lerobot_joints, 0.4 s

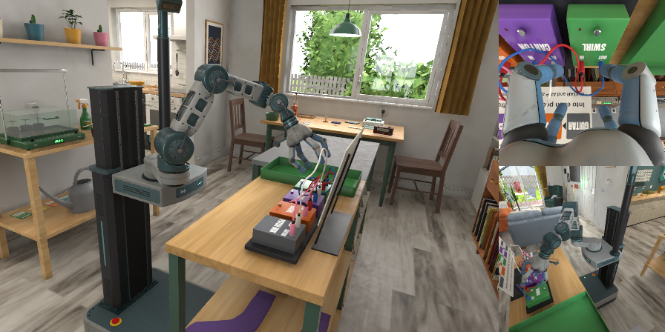R joints 34 -92 23 92 38 34 -20, 612 222 170, 62 2 -79, 53 72 44, 99, tips 0 -55 157, 56 0 158, 0 63 157, -56 0 158. Torso joints 569. Base. Camera 899 -948 517, -41 86 -31, 89 45 6
{"j1.pos": 34.3, "j2.pos": -91.6, "j3.pos": 23.2, "j4.pos": 91.7, "j5.pos": 37.9, "j6.pos": 34.3, "j7.pos": -19.7, "grip.pos": 62, "thumb_x.pos": 0.0, "thumb_y.pos": -55.4, "thumb_z.pos": 157.5, "index_x.pos": 55.6, "index_y.pos": 0.0, "index_z.pos": 157.6, "middle_x.pos": 0.0, "middle_y.pos": 63.0, "middle_z.pos": 156.7, "ring_x.pos": -56.0, "ring_y.pos": 0.0, "ring_z.pos": 157.6, "t1.pos": 568.8, "forward.pos": 0.0, "left.pos": 0.0, "turn_left.pos": 0.0}

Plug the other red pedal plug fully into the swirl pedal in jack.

{"j1.pos": 32.1, "j2.pos": -102.2, "j3.pos": 11.4, "j4.pos": 98.7, "j5.pos": 49.7, "j6.pos": 41.4, "j7.pos": -19.6, "grip.pos": 58, "thumb_x.pos": 0.0, "thumb_y.pos": -55.4, "thumb_z.pos": 157.4, "index_x.pos": 56.0, "index_y.pos": 0.0, "index_z.pos": 157.6, "middle_x.pos": 0.0, "middle_y.pos": 57.0, "middle_z.pos": 157.7, "ring_x.pos": -55.9, "ring_y.pos": 0.0, "ring_z.pos": 157.6, "t1.pos": 568.8, "forward.pos": 0.0, "left.pos": 0.0, "turn_left.pos": 0.0}
